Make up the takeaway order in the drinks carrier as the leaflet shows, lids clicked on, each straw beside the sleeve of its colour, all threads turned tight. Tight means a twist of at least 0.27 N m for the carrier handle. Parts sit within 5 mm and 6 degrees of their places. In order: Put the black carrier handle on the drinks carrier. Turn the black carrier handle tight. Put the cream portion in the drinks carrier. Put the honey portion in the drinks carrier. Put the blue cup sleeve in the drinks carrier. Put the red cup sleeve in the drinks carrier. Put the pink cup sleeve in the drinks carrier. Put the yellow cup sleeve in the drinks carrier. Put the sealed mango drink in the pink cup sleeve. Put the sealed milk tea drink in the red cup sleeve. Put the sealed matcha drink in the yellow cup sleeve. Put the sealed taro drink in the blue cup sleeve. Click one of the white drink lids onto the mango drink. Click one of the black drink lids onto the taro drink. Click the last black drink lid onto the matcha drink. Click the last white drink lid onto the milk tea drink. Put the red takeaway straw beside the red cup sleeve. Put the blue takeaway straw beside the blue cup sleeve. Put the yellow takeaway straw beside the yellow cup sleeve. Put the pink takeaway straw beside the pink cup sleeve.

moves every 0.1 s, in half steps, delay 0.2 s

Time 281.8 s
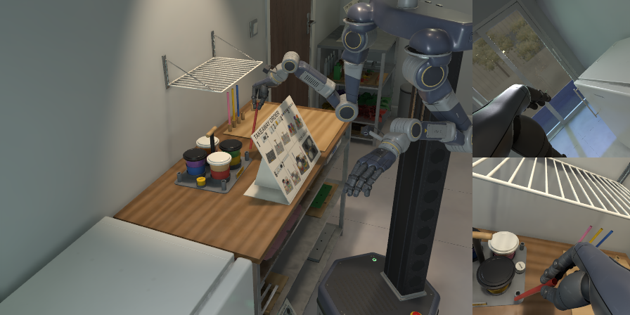C529 R516688705478595479432500573002t516536625i524551626m506555626r490541560l479540555e607689695 L579680526464587466563550559096t515512623i521394624m504394625r487393622l472396602e679676592

R471502400
R469500401
R464498402
R458496406
R451492410497498499500
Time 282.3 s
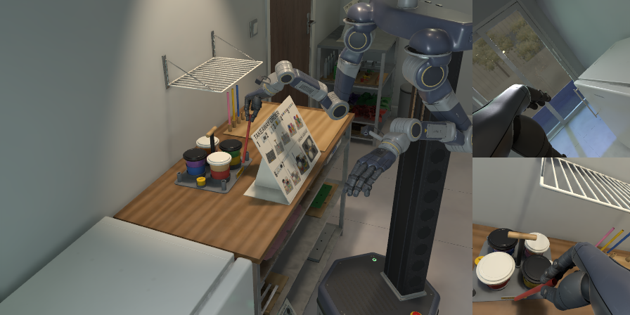C529 R507689677478595479432500573002t516536625i524551626m506555626r490541560l479540555e596687697 L579680526464587466563550559096t515512623i521394624m504394625r487393622l472396602e679676592

R444488415e412460484
R435486423
R429486431
R432494444
R441510459
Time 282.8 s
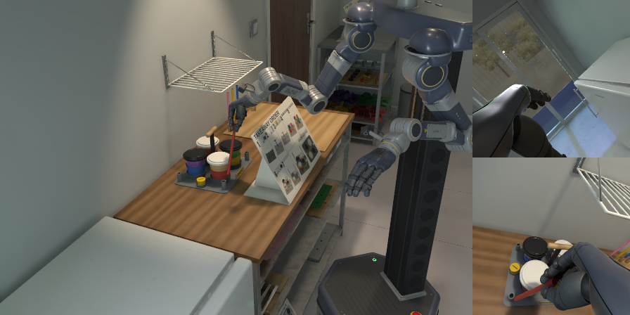C529 R491687653478595479431501573002t516536625i524551626m506555626r490541560l479540555e572678693 L579680526464587466563550559096t515512623i521394624m504394625r487393622l472396602e679676592

R460516478
R485508495
Rt499505498i499497499m500496498
R503500505
R502500503501500502500
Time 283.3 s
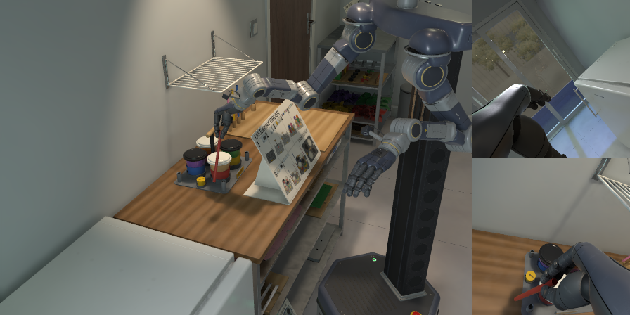C529 R479689645478595478431501572002t516536625i524551626m506555626r490541560l479540555e562670686 L579680526464587466563550559096t515512623i521394624m504394625r487393622l472396602e680676592

hold
hold
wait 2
R502500503
hold
hold
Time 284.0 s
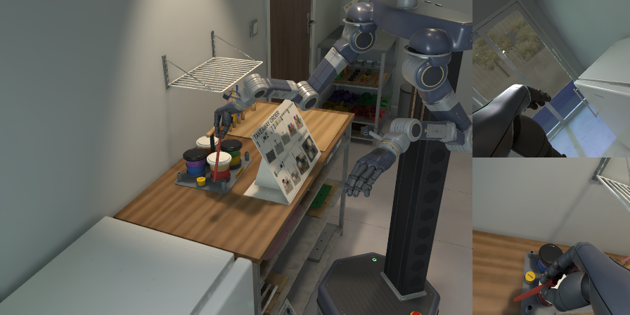C529 R479689645478595479431500572002t515536624i524550626m506555626r490541560l479540555e563671687 L579680526464587466563550559096t515512623i521394624m504394625r487393622l472396602e680676592

hold
R500496500510500489500
R497492499519500478500
R496490498523500476500
R498494497521500477500
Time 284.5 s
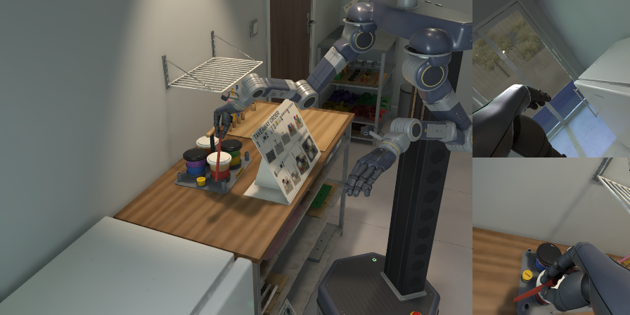C529 R479689646483597484431500572002t515536624i524550626m506555626r490541560l479540555e561669686 L579680526464587466563550559096t515512623i521394624m504394625r487393622l472396602e680676592

R501506497513500487500
R503516501
R502514503500500500500
R502504503
hold
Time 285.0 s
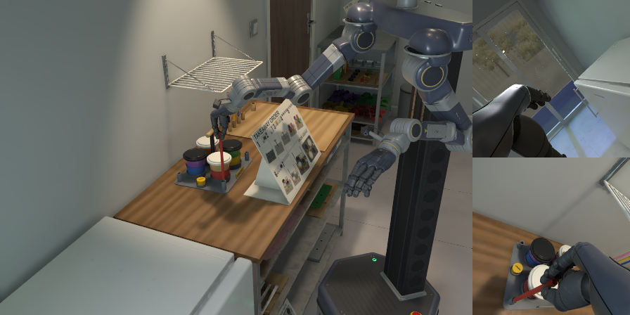C529 R479690645496600496431500572002t515536624i524550626m506555626r490541560l479540555e555662680 L579680526464587466563550559096t515512623i521394624m504394625r487393622l472396602e680676592

hold
R502502499502500499500
R501506497
R502512499
R503516501501500502500
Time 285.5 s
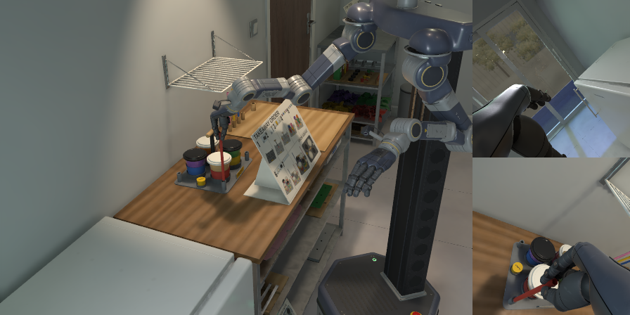C529 R479691645497600497431500573002t515536624i524550626m506555626r490541560l479540555e555662679 L579680526464587466563550559096t515512623i521394624m504394625r487393622l472396602e680676592

R501512502
hold
hold
R503498501
R503502501
R503518501e500500504
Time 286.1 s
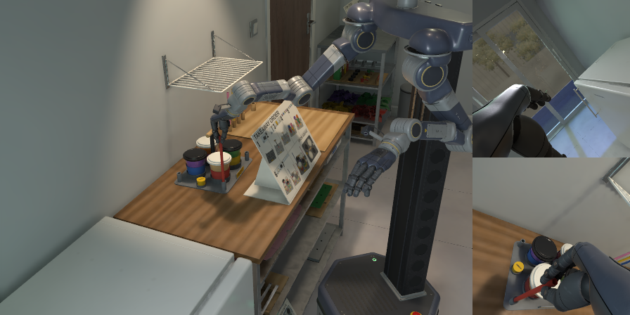C529 R479694645496600498431499573002t515536624i524550626m506555626r490541560l479540555e555663679 L579680526464587466563550559096t515512623i521394624m504394625r487393622l472396602e680676592

R501532502
R502536503t501505499i500499500m500497498
R504530502
R503516501
hold
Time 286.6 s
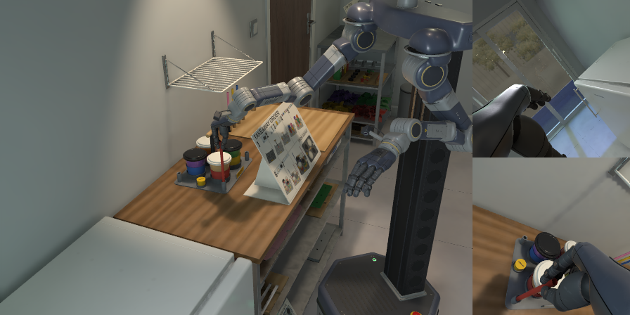C529 R479701645496600498431499573002t515536625i524551626m507555625r490541560l479540555e556664680 L579680526464587466563550559096t515512623i521394624m504394625r487393622l472396602e680676592

hold
R501500502t500504499
Rt500501500i500499500m500499500
Rt500499500i500501500m500501500
Rt500498500i500504501m500502500
Rt500497500m500504500
Rt500496500i501506501m500505500
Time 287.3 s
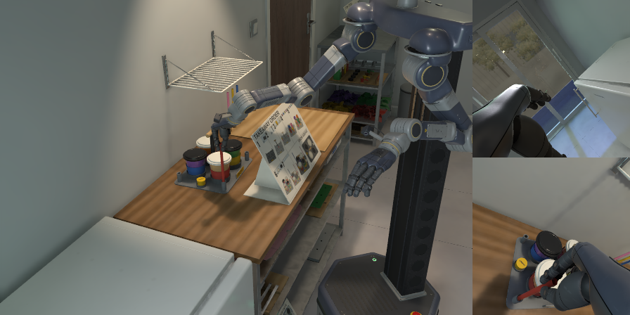C529 R479702645496600498431499573003t515535625i525551626m507555625r490541560l479540555e557664680 L579680526464587466563550559096t515512623i521394624m504394625r487393622l472396602e680676592

Rt500489500i500514499m500512500r500500502l500500502
Rt500491499i500517500l500499503
Rt500495499r500500502
Ri500508499r500500502l501499503
Rr500500502l500500502
